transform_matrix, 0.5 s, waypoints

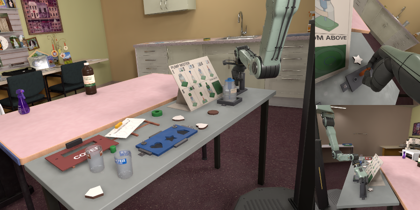R 102 -618 50, 0 0 -100, -13 -99 0, 0, tips 22 41 128, 25 67 130, 8 52 81, -13 49 73. Base. Camera 480 940 458, 9 -95 -31, -99 -6 -9
matrix: 0.992 -0.128 -0.002 0.102 -0.128 -0.992 -0.001 -0.618 -0.001 0.001 -1.000 0.050; gripper: 0.000; thumb: 0.022 0.041 0.128; index: 0.025 0.067 0.130; middle: 0.008 0.052 0.081; ring: -0.013 0.049 0.073
base: 0.000 0.000 0.000

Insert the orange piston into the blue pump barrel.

matrix: 0.992 -0.128 -0.001 0.105 -0.128 -0.992 -0.001 -0.612 -0.001 0.001 -1.000 0.068; thumb: 0.025 0.060 0.118; index: 0.028 0.049 0.120; middle: 0.008 0.053 0.076; ring: -0.013 0.051 0.069
